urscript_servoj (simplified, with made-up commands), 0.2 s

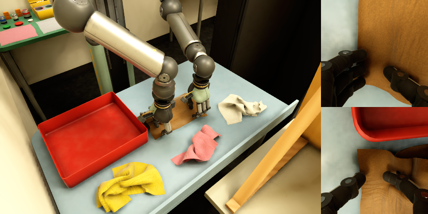R joints 64 12 -108 57 -62 -5 -43, 509 -110 27, -11 -1 -99, -99 0 11, 23, tips 0 -22 145, 23 98 133, 0 19 146, -23 102 129. L joints 16 -7 -17 67 -2 -88 21, 517 72 27, -7 0 -100, -100 0 7, 24, tips 0 22 145, 23 -20 147, 0 -20 147, -23 -20 146. Torso joints 916. Base. Camera 974 -440 714, -58 41 -70, 60 80 -2
right: servoj([1.1233, 0.2081, -1.8877, 0.9982, -1.0735, -0.0850, -0.7482])
right: rq_move(208)
right: set_thumb([0.000, -0.022, 0.145])
right: set_index([0.023, 0.098, 0.133])
right: set_middle([0.000, 0.019, 0.146])
right: set_ring([-0.023, 0.102, 0.129])
left: servoj([0.2842, -0.1139, -0.2951, 1.1622, -0.0416, -1.5305, 0.3601])
left: rq_move(207)
left: set_thumb([0.000, 0.022, 0.145])
left: set_index([0.023, -0.020, 0.147])
left: set_middle([0.000, -0.020, 0.147])
left: set_ring([-0.023, -0.020, 0.146])
set_torso([0.916])
set_base([0.000, 0.000, 0.0000])

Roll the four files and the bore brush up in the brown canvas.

right: servoj([1.1149, 0.1984, -1.8918, 0.9777, -1.0643, -0.0820, -0.7569])
right: rq_move(207)
right: set_index([0.023, 0.102, 0.129])
right: set_middle([0.000, 0.020, 0.146])
right: set_ring([-0.023, 0.103, 0.129])
left: servoj([0.2873, -0.1147, -0.2956, 1.1415, -0.0407, -1.5119, 0.3601])
set_base([0.000, 0.000, -0.0004])
